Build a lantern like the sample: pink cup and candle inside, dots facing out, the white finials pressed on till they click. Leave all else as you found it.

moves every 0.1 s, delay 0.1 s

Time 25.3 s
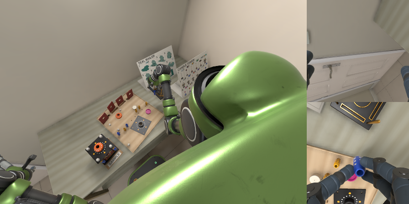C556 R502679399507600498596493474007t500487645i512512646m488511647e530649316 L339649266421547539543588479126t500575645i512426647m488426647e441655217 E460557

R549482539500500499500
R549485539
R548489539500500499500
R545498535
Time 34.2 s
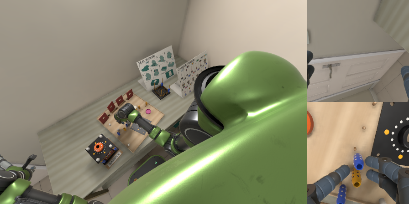C556 R446706340506600499598494483023t500480645i512519646m488520647e530655287 L339649266421547539543588479126t500575645i512426647m488426647e441655217 E460557

hold
hold
hold
R501500500t500504500i500496500m500495500
Ri500495500m500494500
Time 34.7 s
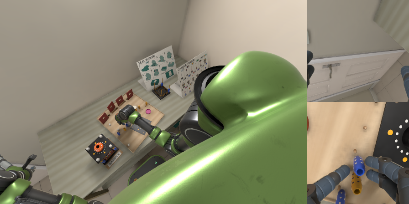C556 R446710340506600500598494483023t500480645i512519646m488520647e530655287 L339649266421547539543588479126t500575645i512426647m488426647e441655217 E460557

R501501500t500504500m500494500
Rt500504500i500495500m500494500
Rt500504500i500495500m500494499
R501497499t500499500i500495500m500499499
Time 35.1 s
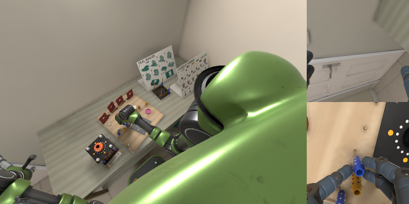C556 R446711340506600500598494483013t500484645i512514647m488514647e530655287 L339649266421547539543588479126t500575645i512426647m488426647e441655217 E460557

R501490500t500501499i500499499m500498499
R502482501t500505498i500498499m500496499
R506476510t500509497i500497498m500494498
R513473520t500507498
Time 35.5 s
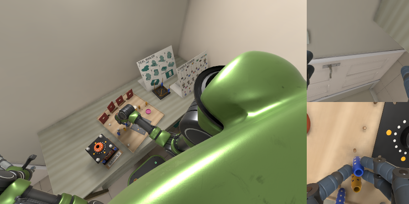C556 R446709340506600500598494483012t500484645i512512647m488512647e530655287 L339649266421547539543588479126t500575645i512426647m488426647e441655217 E460557

R521474533
R528476543
R531478550i500496499
R533480553
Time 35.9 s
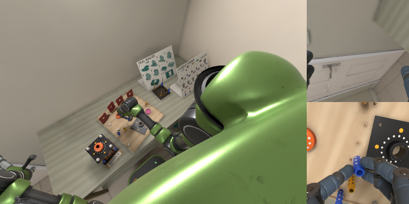C556 R452699350506600499598494483009t500486645i512512646m488512647e529655289 L339649266421547539543588479126t500575645i512426647m488426647e441655217 E460557

R533481553500500499500m500494498
R533482554t500506498
R533483553
R534483554500500499500i500495498
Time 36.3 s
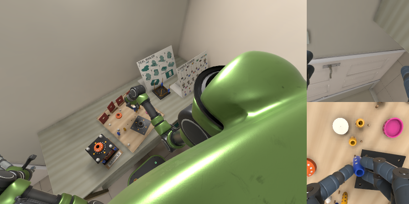C556 R464692369506600499598494483009t500486645i512512646m488512647e526654297 L339649266421547539543588479126t500575645i512426647m488426647e441655217 E460557

R534484553m500493498
R533483554500500499500t500507498
R533483553
R533483553t500507497m500493497
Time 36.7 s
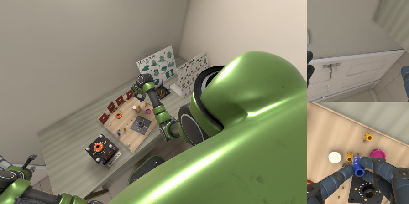C556 R475687388507600499598493483008t500486645i512512646m488512647e523651309 L339649266421547539543588479126t500575645i512426647m488426647e441655217 E460557

R534483553
R533483553500500499500
R533484554
R533485553
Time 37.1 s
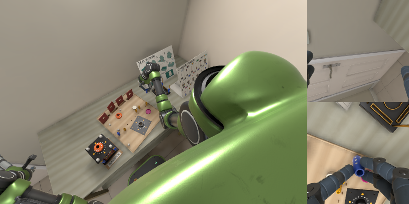C556 R485682404507600498598493483008t500486645i512512646m488511647e523645324 L339649266421547539543588479126t500575645i512426647m488426647e441655217 E460557

R532487550
R529490545
R522496534
R515500523
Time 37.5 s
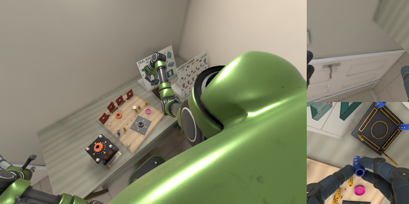C556 R498677425508600498598492483008t500486645i512512646m488511647e525636339 L339649266421547539543588479126t500575645i512426647m488426647e441655217 E460557

R507501511
R503500504
hold
hold
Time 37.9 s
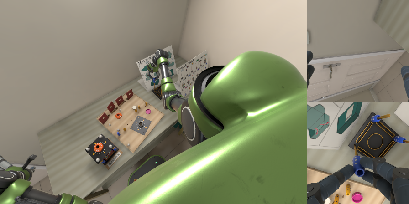C556 R502677431508600498598492483008t500486645i512512646m488511647e526632344 L339649266421547538543588479126t500575645i512426647m488426647e441655217 E460557

hold
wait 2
R499499498
hold
hold
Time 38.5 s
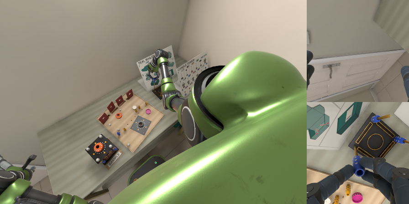C556 R502677431508600498598492483008t500486645i512512646m488511647e526632344 L339649266421547538543588479126t500575645i512426647m488426647e441655217 E460557

hold
R501499498500500499500
R501499497499500499500
R501500497
R501502498
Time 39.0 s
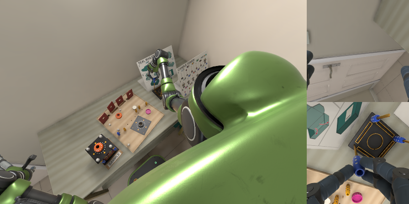C556 R502677431509600498598491483008t500486645i512512646m488511647e526632344 L339649266421547538543588479126t500575645i512426647m488426647e441655217 E460557

R501504499
R500506499
R500508499
R500512498
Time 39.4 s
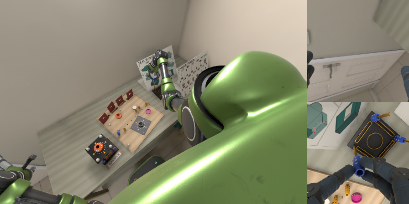C556 R502679431509600497598491483008t500486645i512512646m488511647e526632344 L339649266421547538543588479126t500575645i512426647m488426647e441655217 E460557

R500520498
R500528499
R500536499
R500541499
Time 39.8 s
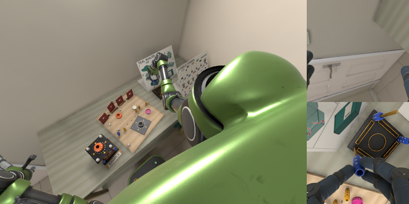C556 R502685431509600497598491483008t500486645i512512646m488511647e526633344 L339649266421547538543588479126t500575645i512426647m488426647e441655217 E460557

R501542499
R501541499
R501534499
R500526498
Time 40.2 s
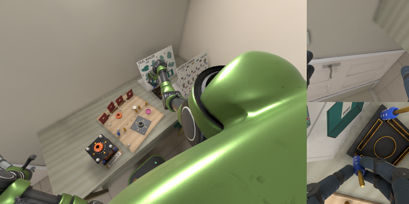C556 R502700431509600497598491483008t500486645i512512646m488511647e526632344 L339649266421547539543588479126t500575645i512426647m488426647e441655217 E460557

R500514498
hold
hold
hold
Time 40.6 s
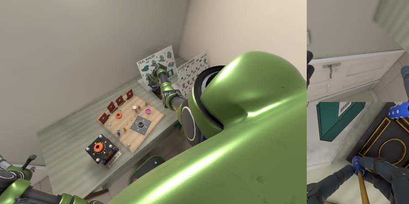C556 R502707431509600497598491483008t500486645i512512646m488511647e526631345 L339649266421547538543588479126t500575645i512426647m488426647e441655217 E460557

Rt500505499m500495498
R500498499t500502499i500499499m500498499
Rt500499500i500501500m500501500
R500495499t500498500i500502500m500502500
R500488499t500497500i500503500m500503500
